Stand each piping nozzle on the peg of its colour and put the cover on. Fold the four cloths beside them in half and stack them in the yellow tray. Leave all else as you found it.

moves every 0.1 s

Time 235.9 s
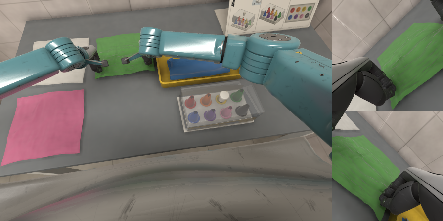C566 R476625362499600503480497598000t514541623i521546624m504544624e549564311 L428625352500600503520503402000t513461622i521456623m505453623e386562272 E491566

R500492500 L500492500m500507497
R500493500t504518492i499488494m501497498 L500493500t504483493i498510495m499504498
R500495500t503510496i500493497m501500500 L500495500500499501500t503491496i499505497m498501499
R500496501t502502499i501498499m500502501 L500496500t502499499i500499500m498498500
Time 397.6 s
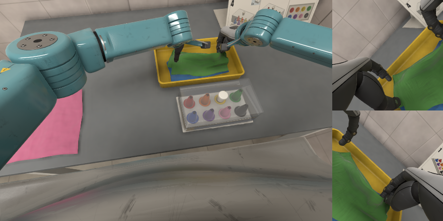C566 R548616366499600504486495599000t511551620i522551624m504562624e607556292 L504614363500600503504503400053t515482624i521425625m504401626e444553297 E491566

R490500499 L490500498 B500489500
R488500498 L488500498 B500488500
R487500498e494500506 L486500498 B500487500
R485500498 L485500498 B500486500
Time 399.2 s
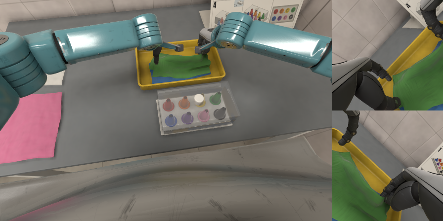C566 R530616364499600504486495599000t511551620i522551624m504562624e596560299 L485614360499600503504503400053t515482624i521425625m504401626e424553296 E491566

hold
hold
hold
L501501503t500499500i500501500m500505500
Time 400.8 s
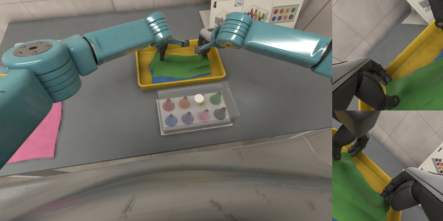C566 R530616364499600504486495599000t511551620i522551624m504562624e596560299 L490623370500600499509499400037t515479624i521427625m505426625e440557296 E491566

L500511501
L500508501
L500505501
hold
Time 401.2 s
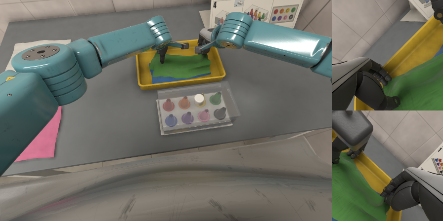C566 R530616364499600504486495599000t511551620i522551624m504562624e596560299 L490626370500600498509498400039t515480624i521426625m504427625e443558295 E491566

L500501500
hold
L500501500m499499500
Lt500498500i500501500m499503500
L500501500499499500500t500496500i500504500m500505500
L500500500
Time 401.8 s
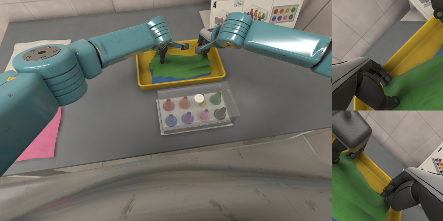C566 R530616364499600504486495599000t511551620i522551624m504562624e596560299 L490626370500600499509499400037t515480624i521426625m504428625e443558295 E491566

L500500500500500500500t500496500i500504500m500505500
Lt500497500i500503500m500505500
L500500500t500497500i500503500m500505500
Lt500497500i500503500m500505500
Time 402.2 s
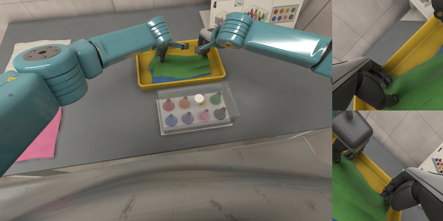C566 R530616364499600504486495599000t511551620i522551624m504562624e597560299 L490627370500600498509498400027t515475624i521431625m504434625e443558295 E491566

Lt500496500i500503500m500505500
Lt500496500i500503500m500505500
Lt500496500i500503500m500505500
Lt500496500i500503500m500505500
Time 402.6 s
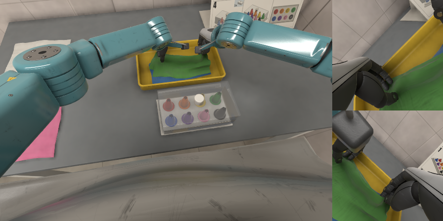C566 R530616364499600504486495599000t511551620i522551624m504562624e596560299 L490626370500600498509498400017t515471624i521435625m504441625e443558295 E491566

Lt500496500i500503500m500505500
Lt500496500i500503500m500505499
Lt500496500i500503500m500506499
Lt500496500i500503500m500505500
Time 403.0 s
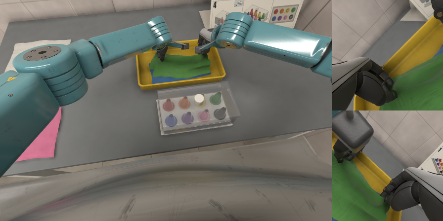C566 R530616364499600504486495599000t511551620i522551624m504562624e596560299 L490626370500600498509498400008t516466624i521439625m504447625e443558295 E491566

Lt499496500i500504500m500504500
Lt499496500m500504500
Lt500496500i500504500
Lt500496500i500504500
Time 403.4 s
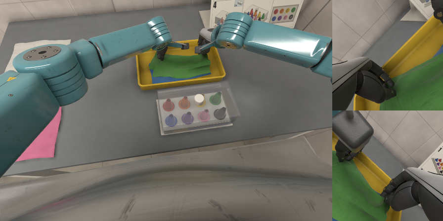C566 R530616364499600504486495599000t511551620i522551624m504562624e596560299 L490626370500600498509498400000t515462624i521443625m504452625e443558295 E491566

Lt500495500i500504500
Lt500495500i500504500m500501500
Lt500494500i500504500
Lt500494500i500505500
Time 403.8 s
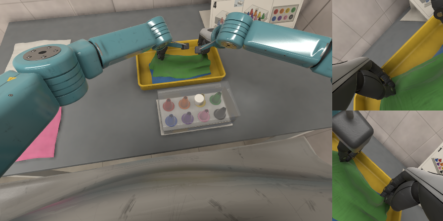C566 R530616364499600504486495599000t511551620i522551624m504562624e596560299 L490626370500600498509498400000t515459625i521446625m504452626e443558295 E491566

Li500505499
Li500506498
Lt501483494i499509496m501506497
Lt503471488i498516493m501510495
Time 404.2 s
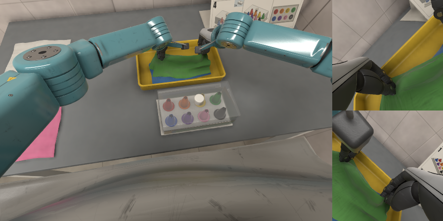C566 R530616364499600504486495599000t511551620i522551624m504562624e596560299 L490626370500600498509498400000t515457626i522449626m504452626e443558295 E491566

Lt505462481i497521489m501513492
Lm501512493
Lt506465482
Lt505466483i499523489
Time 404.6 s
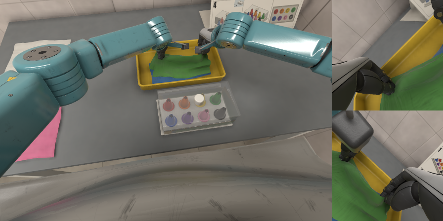C566 R530616364499600504486495599000t511551620i522551624m504562624e596560299 L490626370500600498509498400000t515453625i521448626m505453625e443558295 E491566

L500501500
L500502500
L500502500
L500502500
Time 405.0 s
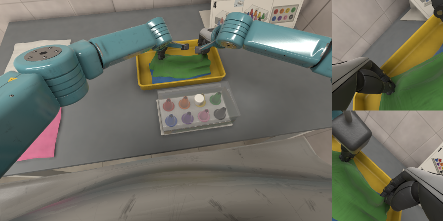C566 R530616364499600504486495599000t511551620i522551624m504562624e596560299 L490627370500600498509498400000t515453625i521448626m505453625e443559295 E491566

L500502500
hold
hold
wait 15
L500498500t503477489i499515493m499506496
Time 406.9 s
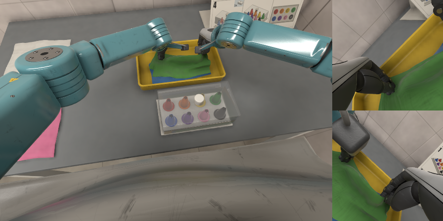C566 R530616364499600504486495599000t511551620i522551624m504562624e596560299 L490628370500600498509498400000t515453625i521448626m505453625e444559295 E491566

L500497500t501500498i500498499m499490501
L499496500501500500500t500518500i500486500m499482500
L499496500t501517500i499485500m500482500
L499496500t500518501i499489500m500487500
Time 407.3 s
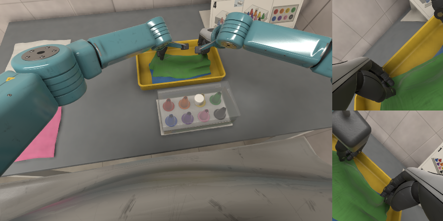C566 R530616364499600504486495599000t511551620i522551624m504562624e596560299 L490626370500600499509499400011t515464624i522438626m504439625e442558295 E491566

L499498501
L498500501501500500500
L499502500
L499503500
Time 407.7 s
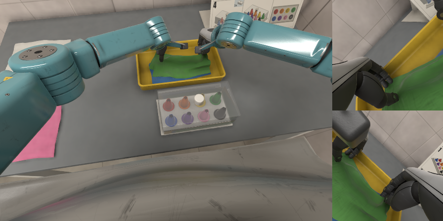C566 R530616364499600504486495599000t511551620i522551624m504562624e597560299 L489626370500600500509500400025t515473625i521433626m504433625e441558295 E491566

hold
L500502500
hold
hold
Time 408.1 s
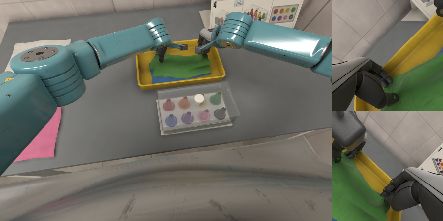C566 R530616364499600504486495599000t511551620i522551624m504562624e596560299 L489627370500600500509500400025t515473625i521433626m504433625e442559295 E491566

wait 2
L500501500
L500502500
L500503500
L500503500
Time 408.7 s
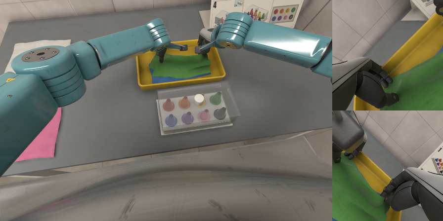C566 R530616364499600504486495599000t511551620i522551624m504562624e596560299 L489627370500600500509500400025t515473625i521433626m504433625e442559295 E491566

hold
L499502500
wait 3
Lt500501500
Lt500501499
hold
L500502500
L500502500
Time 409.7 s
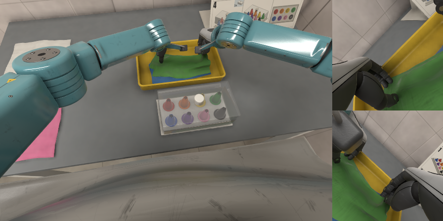C566 R530616364499600504486495599000t511551620i522551624m504562624e596560299 L489628370500600500509500400026t515474624i521433626m504433625e442559295 E491566

hold
hold
R499497500 L499499499t501507501i500493500m500493500
R499494501 L498497498t501511501i500491500m500491500
R499491501 L498494497500499500500t501512501
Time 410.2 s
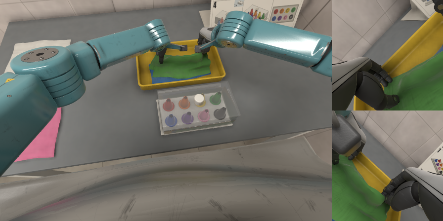C566 R530614364499600504486495599000t511551620i522551624m504562624e596560299 L489627370500600500509500400036t516479624i521428626m504428625e441559295 E491566

R499489501 L498491497t500507500m500494500
R499488501 L498490496t499501500m500498500
R498488501 L498490496t499498500
R498488501 L498490496500499500500
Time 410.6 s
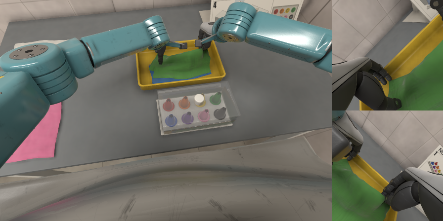C566 R529610364499600504486495599000t511551620i522551624m504562624e597558300 L488623368500600500510500400046t515484625i521424626m504423625e437558295 E491566

R498488501 L498490496t500498500
R498488501 L498491496
R498488500 L497491496
R498489501 L498491497
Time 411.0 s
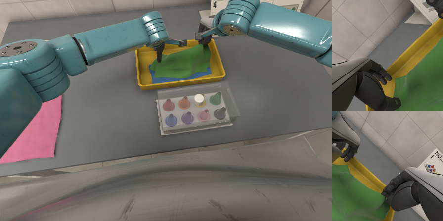C566 R528604364499600504486496599000t511551620i522551624m504562624e596557301 L487619367500600500511500401044t515483625i521424626m504423625e434557296 E491566

R499490501 L499492497499499500500
R499493501 L499495497
R499495500 L499497498
hold
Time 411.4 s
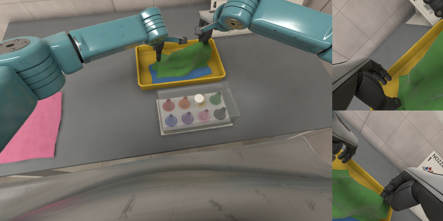C566 R528601365499600504486496599000t511551620i522551624m504562624e596555302 L487617365500600499512499401044t515483625i521424626m504423625e432556296 E491566

R500499500 L500499500
hold
hold
hold
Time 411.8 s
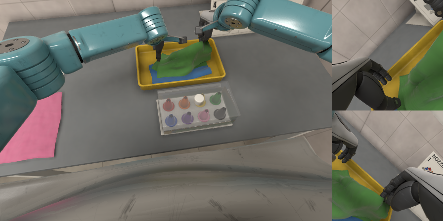C566 R528601364499600504486495599000t511551620i522551624m504562624e596555302 L487616365500600499512499401044t515483625i521424626m504423625e432555296 E491566

hold
hold
L502501500501501498500
L504502501501502495500
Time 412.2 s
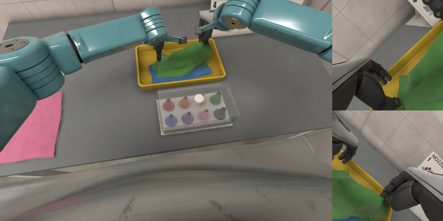C566 R528601365499600504486495599000t511551620i522551624m504562624e596555302 L487616366502600500511500401044t515483625i521424626m504423625e432556296 E491566

L505503501501503491500
L507504502501504489500
L507505502501504488500
L507506502501504488500e491506497
